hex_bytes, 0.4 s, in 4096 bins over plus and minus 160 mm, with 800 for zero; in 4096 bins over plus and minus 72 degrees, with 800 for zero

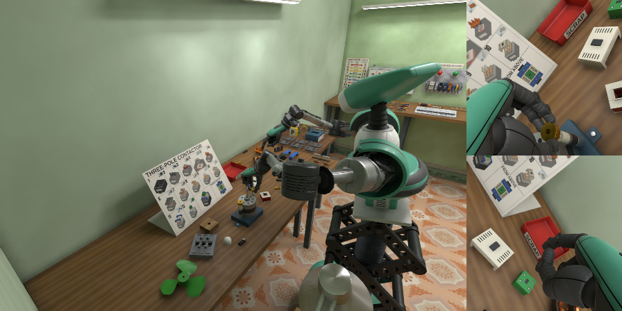R 198 579 1239, 0 100 1, -99 0 12, 0, tips 33 78 94, 29 110 121, 5 40 64, -10 37 58, -22 37 55. L 67 651 968, -4 100 -3, 60 0 -80, 15, tips 14 -30 124, 24 -62 126, 6 -60 125, -10 -42 56, -22 -42 51. Base. Camera 1578, -2 44 90, 100 4 0

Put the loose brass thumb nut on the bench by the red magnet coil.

800800800800800800FFF80080080080080080080080080080080080080080080081B7B06EB7F680173EFE97F584C81980C7E6810800800800800800800800800800800800800
